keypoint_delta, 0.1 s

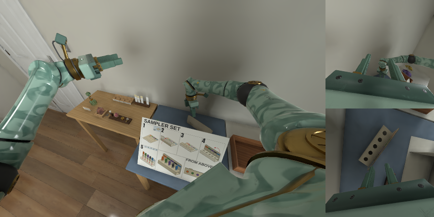R 203 544 496, 22 96 -17, 8 -19 -98, 30. L -175 161 425, 85 -3 53, 53 -5 -85, 50. Base. Head -28 45. Camera 698, 0 71 71, 100 0 0

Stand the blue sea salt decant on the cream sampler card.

R496502490471503510500506517 L500500500 B500500500 E500500
